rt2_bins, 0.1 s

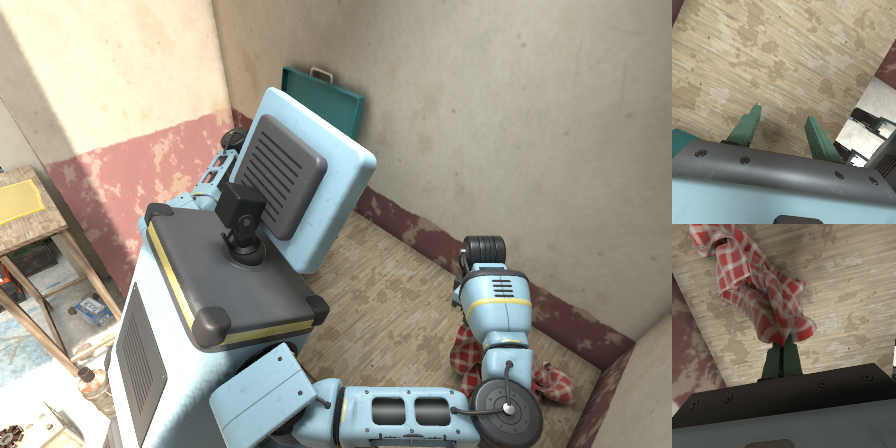R 541 -274 196, 3 -13 -99, -98 -18 0, 3. L 389 113 213, 14 -30 -94, -90 -44 0, 61. Base. Camera -10 -488 924, 43 61 -66, 83 -56 2

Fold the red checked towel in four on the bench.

0 124 134 138 136 128 128 255 128 130 127 122 126 124 113 128 128 128
